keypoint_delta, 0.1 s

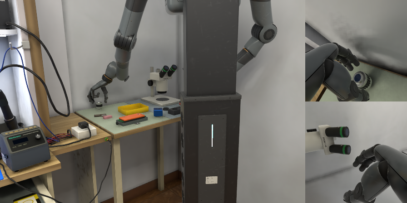R 224 217 1511, 19 38 90, -61 -68 42, 60, tips 16 8 124, 27 85 125, 6 85 125, -13 40 66. L -334 365 1518, -1 100 2, 100 1 2, 59, tips 17 -7 124, 27 -82 125, 6 -82 125, -13 -40 67. Base. Camera 1178, -1 24 97, 100 2 0

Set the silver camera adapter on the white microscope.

R500500500t500500500i500500500m500500500r500500499 L500518500494499497508499503t500498500i500505500m500505500r500500500 B500500500
